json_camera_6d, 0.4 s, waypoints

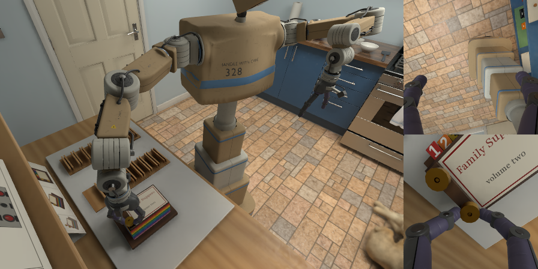R -228 272 678, -4 75 66, 100 2 3, 21, tips 0 -20 146, 0 17 147. L 479 -106 925, -6 73 68, -88 29 -38, 126, tips 0 72 146, 0 -71 147. Base. Camera 786, 4 -74 -67
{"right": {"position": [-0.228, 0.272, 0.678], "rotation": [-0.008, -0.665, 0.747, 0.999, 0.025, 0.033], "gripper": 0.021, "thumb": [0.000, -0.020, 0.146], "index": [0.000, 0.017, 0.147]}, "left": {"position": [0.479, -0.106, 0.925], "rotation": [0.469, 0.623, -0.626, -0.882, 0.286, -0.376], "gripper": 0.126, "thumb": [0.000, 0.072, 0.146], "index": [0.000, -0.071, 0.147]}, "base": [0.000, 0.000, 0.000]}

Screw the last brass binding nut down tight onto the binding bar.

{"right": {"position": [-0.228, 0.271, 0.680], "rotation": [0.787, -0.392, 0.476, 0.616, 0.544, -0.570], "gripper": 0.006, "thumb": [0.000, -0.008, 0.143], "index": [0.000, 0.000, 0.140]}, "left": {"position": [0.480, -0.107, 0.925], "rotation": [0.469, 0.622, -0.627, -0.882, 0.286, -0.376], "gripper": 0.126, "thumb": [0.000, 0.072, 0.146], "index": [0.000, -0.071, 0.147]}, "base": [0.000, 0.000, 0.000]}
